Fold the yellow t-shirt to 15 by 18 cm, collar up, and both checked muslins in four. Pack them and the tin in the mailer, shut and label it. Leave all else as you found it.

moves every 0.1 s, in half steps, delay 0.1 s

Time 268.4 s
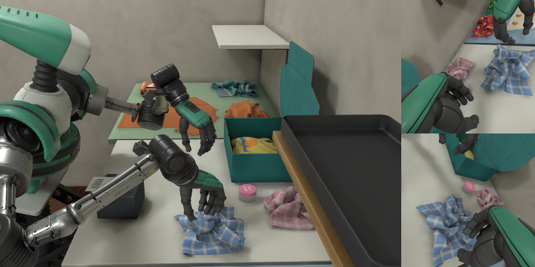C523 R502624431500600499565500576026t515526625i521567625m504568625r487568621l473570610e418604378 L500612489500600500413500549026t515474625i521433625m504433625r488432621l472430610e460613568

R487520491502498500500 L473540419498476502500e519446465
R491522492 L478546422498474500500e513460452
R493530495500498500500 L485558432500476500500e507490444
R496540497 L493566442500482500500e498514445
R498544498 L498570457498490500500e493526464
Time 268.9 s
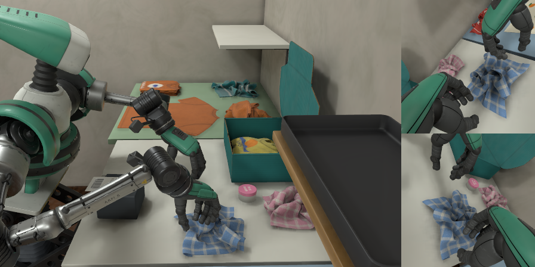C523 R499630429500600500564500577026t515526625i521567625m504568625r487568621l473570610e412601375 L494624469500600500405500530026t515474625i521433625m504433625r488432621l472430610e464602557

R500544500 L499568471498496500500e492528480
R498538502 L499556484
R500528502 L500542492
R500514500500500500500 L501520496
hold
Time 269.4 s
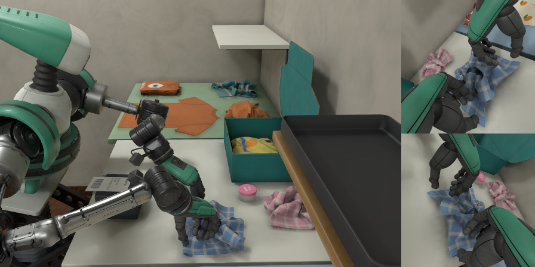C523 R499640429500600500564500577026t515526625i521567625m504568625r487568621l473570610e410601375 L493639461500600500403500525026t515474625i521433625m504433625r488432621l472430610e463609551

hold
R500498500
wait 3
R502498500
hold
hold
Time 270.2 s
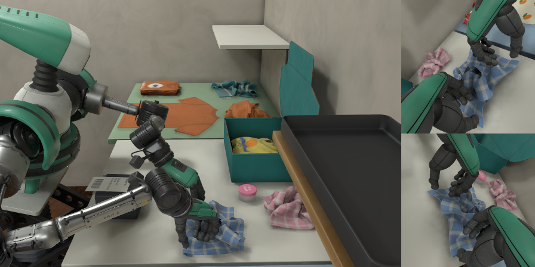C523 R499641429500600500564500577026t515526625i521567625m504568625r487568621l473570610e410602375 L493641461500600500403500525026t515474625i521433625m504433625r488432621l472430610e463609551

hold
R498506500 L500506502
R500512500 L500512502
R500518500 L499518504
R502522502 L499522504
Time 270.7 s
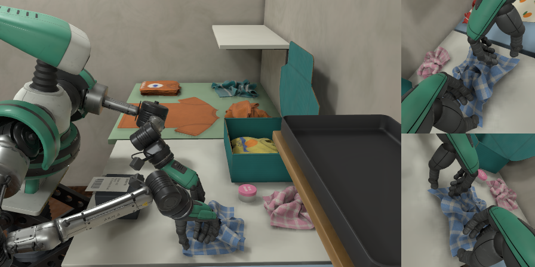C523 R499642429500600500564500577026t515526625i521567625m504568625r487568621l473570610e410602375 L493642461500600500403500525026t515474625i521433625m504433625r488432621l472430610e462610552

R500524502 L499524504
R500522500 L499520504
R500516500 L499516504
R500510500 L500512502
R500512500
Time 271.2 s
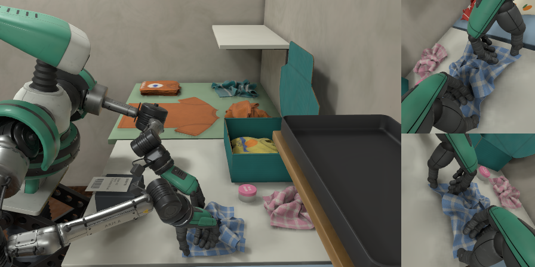C523 R499647429500600500564500577026t515526625i521567625m504567625r487568621l473570610e410603375 L493647462500600500403500525025t515473624i521433625m504433625r488432621l472430610e462612553

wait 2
Rt500505500i500496500m500496500r500496500l500495500 Lt500495500i500505500m500504500r500504500l500505500
hold
Rm500496500r500496500l500494500 Li500505500m500505500r500504500l500505500
Rt500499500i500496500m500495500r500496500l500494499 Lt501495500i500506500m500505500r500504500l500506500
Ri500496500r500496500l500494500 Lt501496500i500505500r500504500l500506500
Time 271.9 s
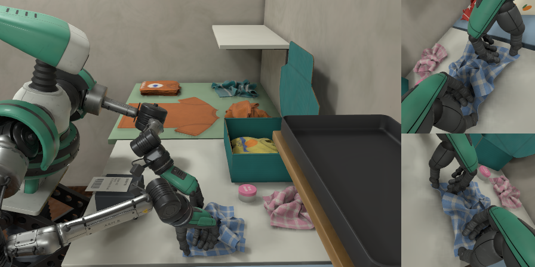C523 R499647429500600499564501577019t515529624i521563625m504564625r487565621l473565610e410604375 L493647462500600499403500525018t514470624i521437625m504437625r488436621l472434610e462612553

Ri500496500m500495500r500496500l500494500 Lt501496500i500506500m500505500r500504500l500506500
Ri500496500m500495500r500496500l500495500 Lt500495500i500506500m500505500r500505500l500506500
Ri500496500m500495500r500496500l500494500 Lt500495500i500506500m500505500l500506500
Ri500496500m500495500r500496500l500494500 Lt500495500i500506500m500505500r500505500l500506500
Ri500495500m500495500r500496500l500494500 Lt500495500i500506499m500505500r500505500l501506500
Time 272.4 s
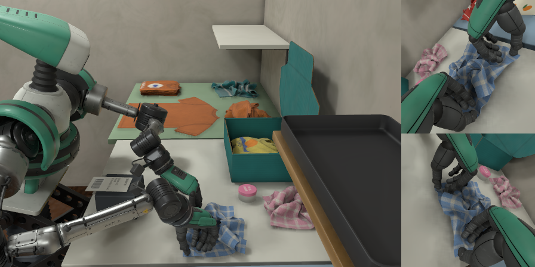C523 R499647429500600499564501577014t515528624i521557625m504557625r487559621l472556609e410604375 L493647462500600499403500525005t515464625i521446626m504443625r488442621l472443610e462612553

Ri500495500m500495500r500495500l500495500 Lt500494500i500506499m500505500r500505500l501506499
Ri500495500m500495500r500495500 Lt500494500m500505500r500505500
Ri500495500m500495500r500495500 Lt500492499m500506500r500505500
Ri500495499m500496500r500495500 Lt501492499m500505500r500505500
Rt501509498i500496498m500498499r501495500 Lt502482494i499508497m501504498
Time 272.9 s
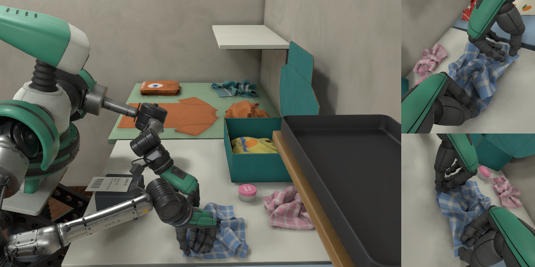C523 R499647429500600499564501577007t515528624i521551626m504549625r487552621l472549610e410604375 L493647462500600499403500526000t514461626i521451625m504450626r488450622l473451609e462612553

Rt503524493i499489495m501495497 Lt504468485i498516492m501506495
Rt505537485i498484492m501491495 Lt506457476i497523488m501509493
Rt505538482i498484491m501490494 Lt507460477i497523488m501509495
Ri498483491m501489494
Rt505536482i497481490
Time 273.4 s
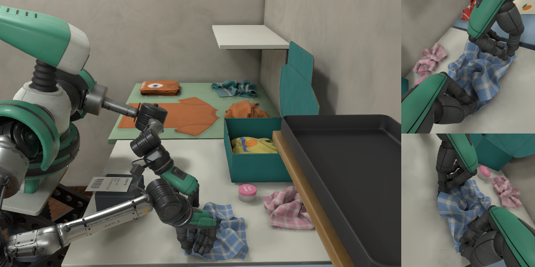C523 R499647429500600499564501577000t515535623i521546624m504547625r488547621l472549610e410604375 L493647462500600500403500525000t514454624i522451625m506451625r488453622l473451609e462612553

hold
Rt505536482i497479489 L500508500
hold
Rt504536482 Lt505463478
hold
Rt504536481
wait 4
R500498500 L502496502
R500484500 L504484503
R502466500 L505466505
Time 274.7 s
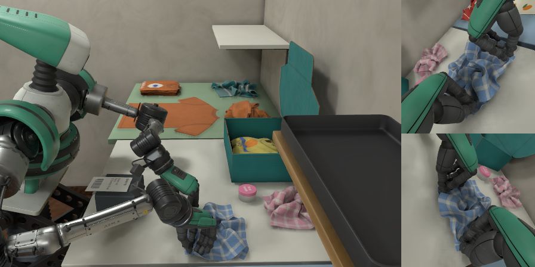C523 R499647429500600499564501577000t516537623i521547625m503547625r488547621l472549610e410604375 L493647463500600500403500525000t515455624i522450626m507452625r488453622l473451609e462612554

R500452500 L505452507e507474503
R498448502 L506446509500504500500
R498446500500502500500 L507448507500510500500
R502448498500504500500 L509450508500514500500
R502450498500504500500 L508448510500516500500t500502500i499500500m497497500r500496500l500496500
